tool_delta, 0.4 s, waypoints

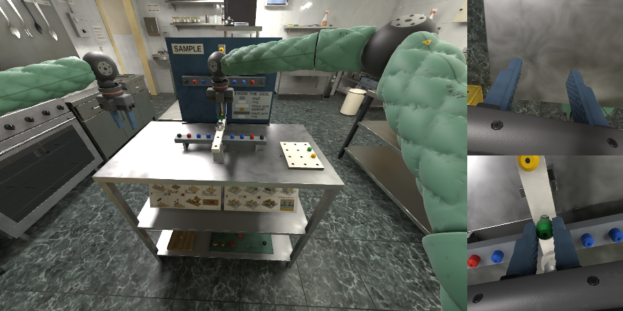R -56 294 691, 0 100 0, 100 0 -4, 17. L -432 288 577, 0 100 0, 99 0 -15, 50. Camera 430, 0 61 80, 100 0 0

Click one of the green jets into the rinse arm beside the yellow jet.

R500500523500500500483 L500500500
